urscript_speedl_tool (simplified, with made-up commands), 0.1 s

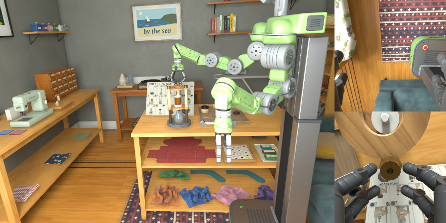R 68 374 1889, 0 100 -1, -98 0 22, 35, tips 19 -25 147, 18 26 146, -18 23 146, -18 -23 146. L 197 466 892, -1 100 0, 14 0 99, 126, tips 18 74 147, 18 -74 147, -18 -74 147, -18 74 147. Base. Camera 685, -2 31 95, 100 5 0

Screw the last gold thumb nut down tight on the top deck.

right: speedl(in_tool([0.003, 0.039, -0.001, -0.01, -0.01, -2.21]), a=5)
right: rq_move(185)
right: set_thumb([0.000, 0.000, 0.000])
right: set_index([0.000, 0.000, 0.000])
right: set_middle([0.000, 0.000, 0.000])
right: set_ring([0.000, 0.000, 0.000])
left: speedl(in_tool([0.000, 0.000, 0.000, 0.00, 0.00, 0.00]), a=5)
left: rq_move(0)
left: set_thumb([0.000, 0.000, 0.000])
left: set_index([0.000, 0.000, 0.000])
left: set_middle([0.000, 0.000, 0.000])
left: set_ring([0.000, 0.000, 0.000])
set_base([0.000, 0.000, 0.00])
